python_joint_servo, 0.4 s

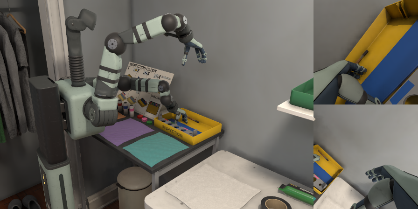R joints 170 -2 -47 70 -68 -53 29, 461 -322 445, 0 0 -100, 100 0 0, 81, tips 13 -10 103, 18 89 104, 3 90 105, -11 90 102. L joints 90 -16 92 44 74 37 -29, 595 -95 15, 3 1 -100, -99 -12 -3, 80, tips 12 6 104, 18 -84 106, 3 -88 106, -10 -84 102. Torso joints 663. Base. Camera -382 -1270 757, 53 76 -38, 82 -57 0
right.servo_j([2.965, -0.043, -0.815, 1.220, -1.195, -0.933, 0.510])
right.gripper.move(0.081)
right.move_thumb(0.013, -0.010, 0.103)
right.move_index(0.018, 0.089, 0.104)
right.move_middle(0.003, 0.090, 0.105)
right.move_ring(-0.011, 0.090, 0.102)
left.servo_j([1.567, -0.281, 1.604, 0.769, 1.287, 0.641, -0.508])
left.gripper.move(0.080)
left.move_thumb(0.012, 0.006, 0.104)
left.move_index(0.018, -0.084, 0.106)
left.move_middle(0.003, -0.088, 0.106)
left.move_ring(-0.010, -0.084, 0.102)
torso.move(0.663)
base.move(0.000, 0.000, 0.000)

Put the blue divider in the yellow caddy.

right.servo_j([2.961, -0.040, -0.812, 1.214, -1.193, -0.934, 0.512])
left.servo_j([1.567, -0.292, 1.602, 0.739, 1.280, 0.633, -0.520])
left.gripper.move(0.047)
left.move_thumb(0.013, -0.016, 0.108)
left.move_index(0.018, -0.073, 0.108)
left.move_middle(0.003, -0.079, 0.106)
left.move_ring(-0.010, -0.080, 0.102)
